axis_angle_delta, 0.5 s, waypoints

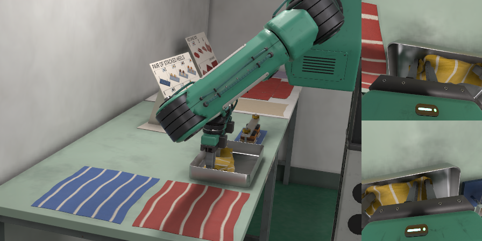R 344 -157 22, 0 0 -100, -4 -100 0, 20. L 338 10 20, -1 -1 -100, -3 -100 1, 21. Base. Camera 57 1608 614, 23 -94 -26, -97 -25 6

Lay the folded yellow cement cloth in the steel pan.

right position: -0.1 -1.0 0.0; rotation: -0.11 -0.98 0.15 0.2; gripper: 4.5
left position: 0.0 1.0 -0.1; rotation: 0.20 0.98 0.06 0.1; gripper: 4.4
base: 0.0 0.0 0.0
